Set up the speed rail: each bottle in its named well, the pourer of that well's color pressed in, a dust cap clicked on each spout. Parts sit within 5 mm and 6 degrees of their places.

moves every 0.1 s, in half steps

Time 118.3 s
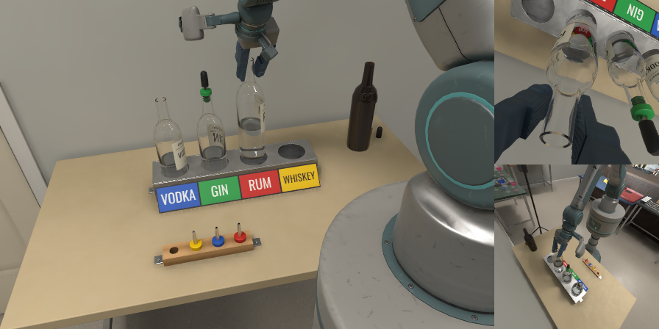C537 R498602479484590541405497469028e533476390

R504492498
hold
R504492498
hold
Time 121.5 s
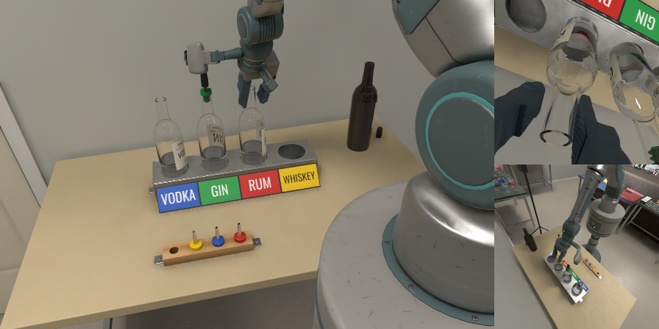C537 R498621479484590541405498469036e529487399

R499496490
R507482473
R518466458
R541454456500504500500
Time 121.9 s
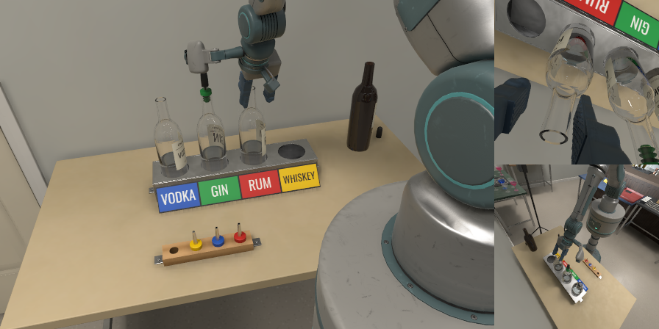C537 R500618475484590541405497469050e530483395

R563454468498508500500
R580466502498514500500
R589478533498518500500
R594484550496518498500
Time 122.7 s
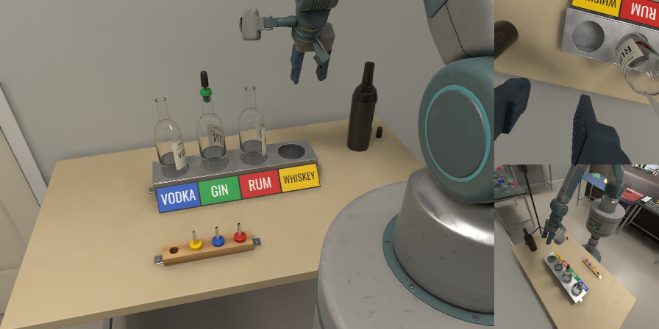C537 R535608485493591541400497491050e548477396

R592484545498518498500
R592484547498516500500
R592484547498516500500
R590484545498516498500
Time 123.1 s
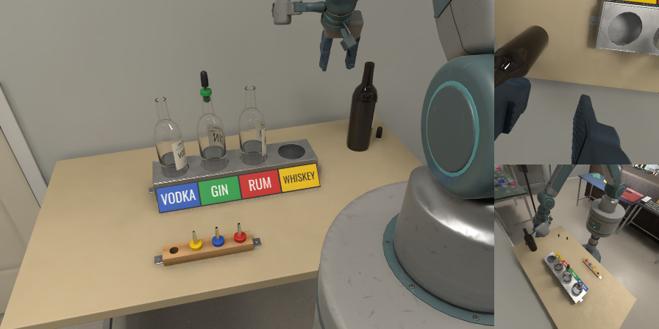C537 R553606494498592539400497502050e557481400

R590482545500516498500
R590482545500516500500
R586484543498514500500
R571486537498510500500
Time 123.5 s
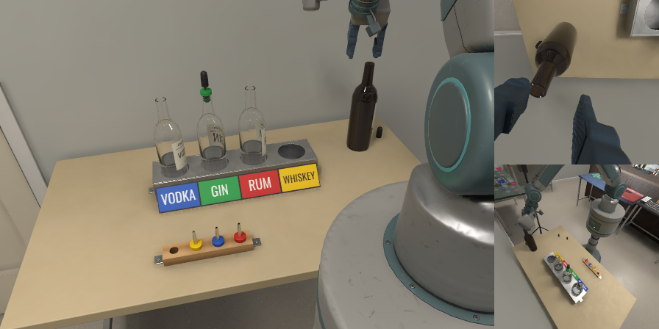C537 R572603504502592538401497513050e566486404

R552490527500508498500
R527492513
hold
hold
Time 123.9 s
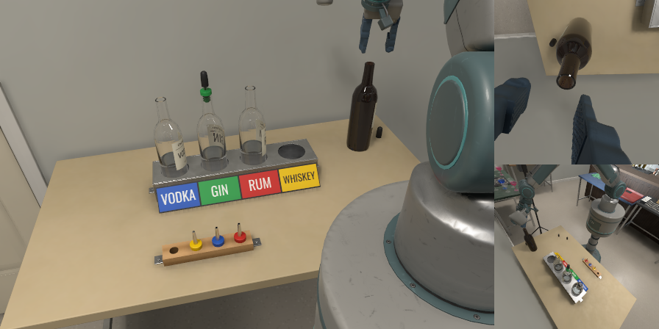C537 R582601509504593537402498518050e569489405

hold
hold
hold
R496498496
R494498495
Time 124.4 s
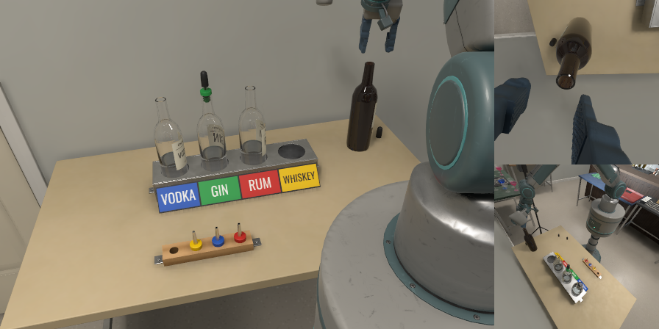C537 R582601509505593537402498518050e569489405

hold
hold
hold
R502516502
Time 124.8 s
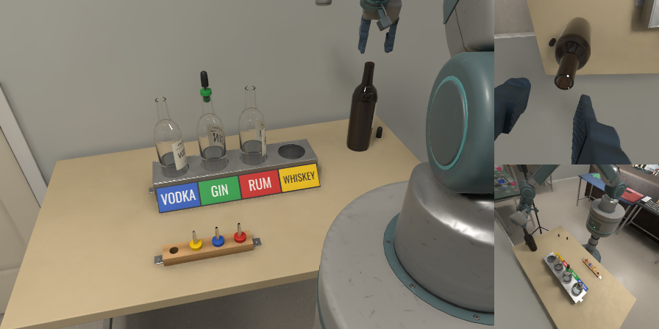C537 R581601509505593537402498518050e569489405

R503536506500502500500
R503554506
R503558506
R502556500
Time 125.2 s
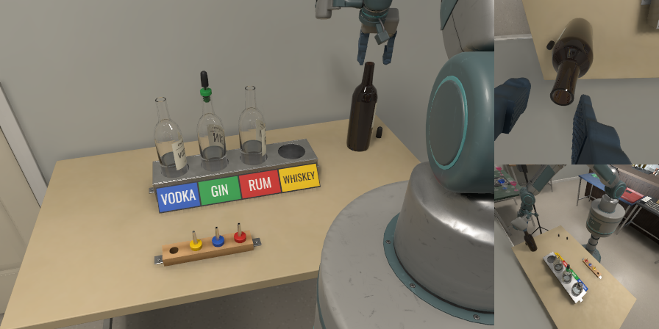C537 R582612511505593537402498519050e569496410

R498550498
R496540496
R498530498500500500486
R502514496
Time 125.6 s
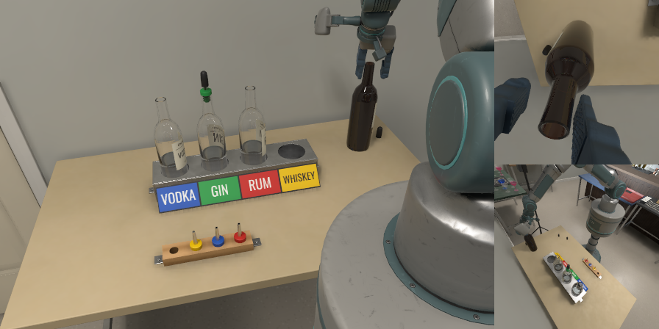C537 R582621511505593537402498519050e570502413

R504504496
R502496496
hold
R498496496500500500464
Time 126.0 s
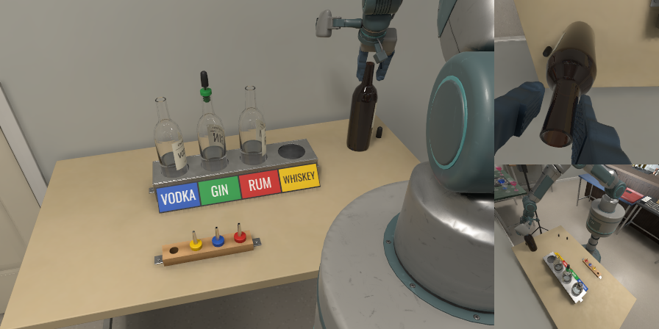C537 R583622511505593537402498519036e570502413

hold
hold
hold
hold
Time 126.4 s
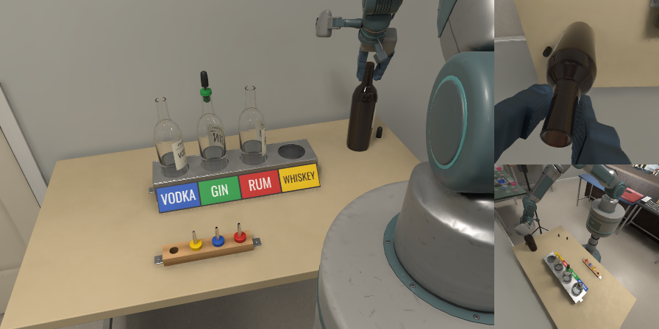C537 R583622511505593537402498519028e570502413

hold
R498478498
R496458496
R485440492502498500500
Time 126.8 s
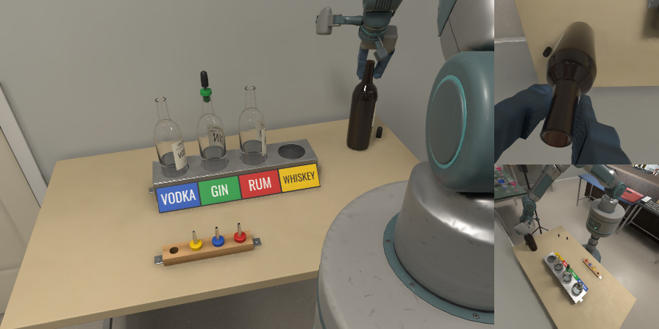C537 R583620511504593536402497519028e570500412

R468432483504496498500
R444434472502492498500
R429438465500490498500
R418452460500488500500
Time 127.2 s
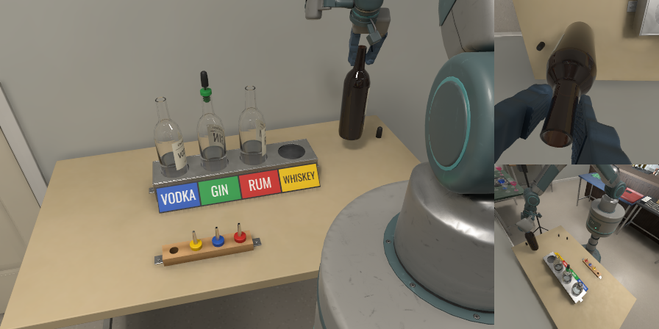C537 R572608506503593537401498514028e565489406

R414460457500486500500
R410474455500484500500
R410482453500484500500
R408490455500484500500
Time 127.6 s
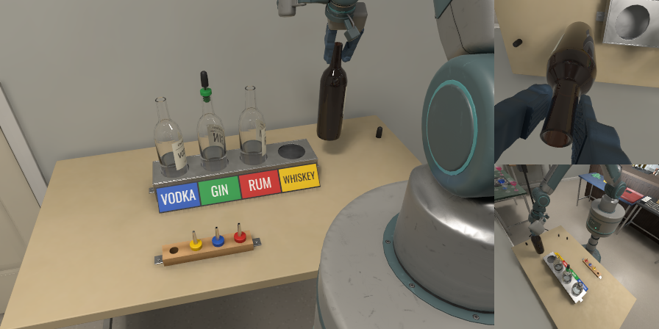C537 R554603497498592538400497503028e557481399

R408492453498484498500
R408494453498484498500
R412494455500484500500
R426492460500486500500
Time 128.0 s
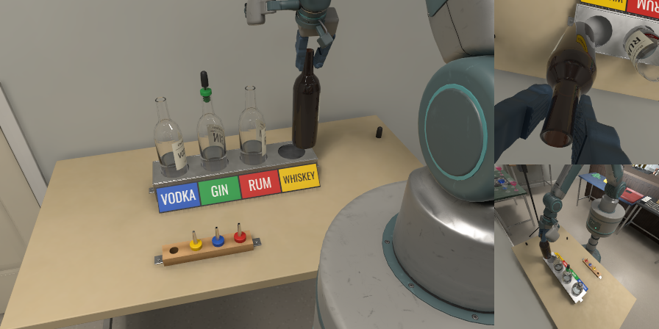C537 R534603488494593537400497491028e548477395

R445492470500490500500
R470492483
R491494493500498500500
hold
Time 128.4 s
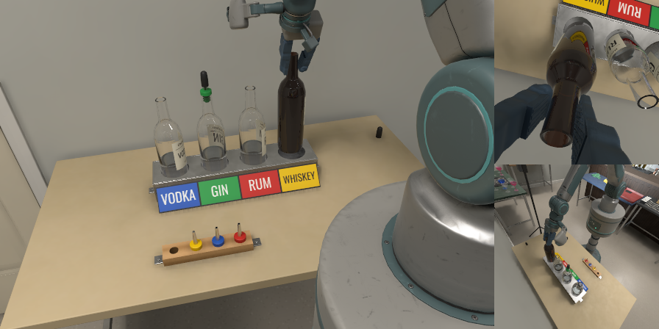C537 R526602484492593537401497486028e544476393

R504494498
hold
hold
R502492496
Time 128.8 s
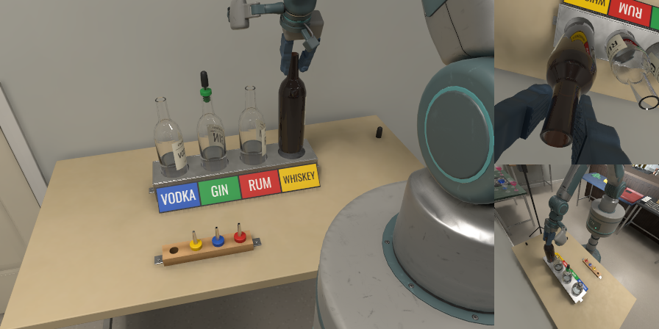C537 R526603484492593537401497486028e545476393

R504492496
hold
hold
hold
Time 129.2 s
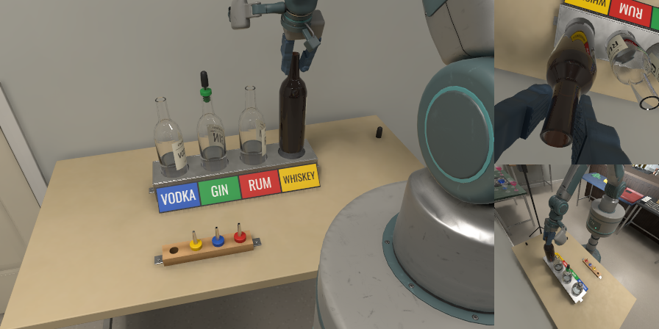C537 R527602484492593537401497486028e545475393

R500508498
R500522500
R500530498
R500530498
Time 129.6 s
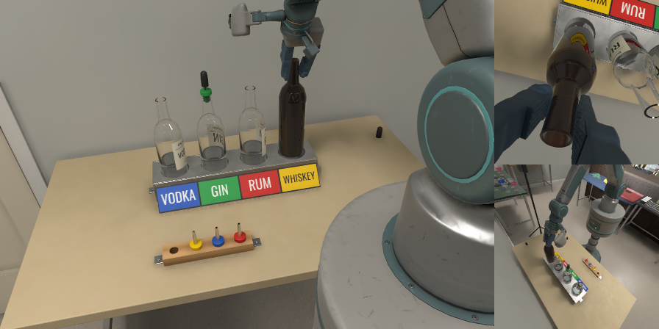C537 R526607485492593537401497486028e544478396

R500538496
R500546496
R502544496
R502532496
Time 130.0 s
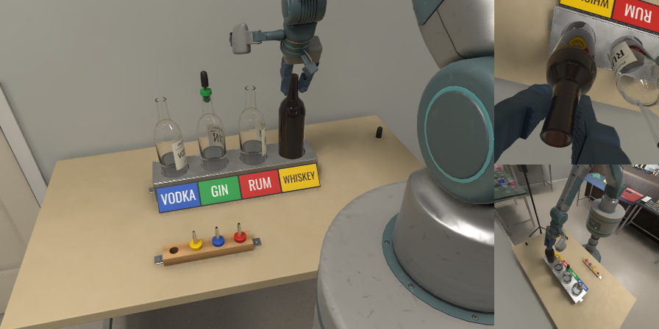C537 R526618484492593537401497486028e543484401

R502518496
R501512494
R500504496
hold
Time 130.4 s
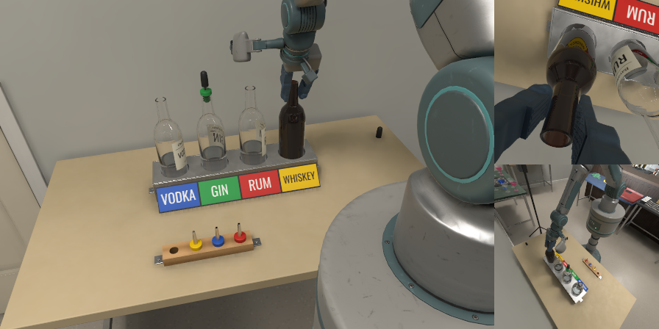C537 R526621484493593537401498486028e543486402

hold
R500494498
hold
hold
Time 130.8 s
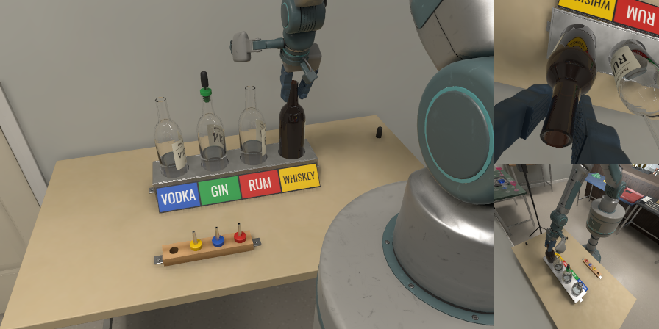C537 R526622484493593537401498486028e543486402

hold
hold
hold
hold
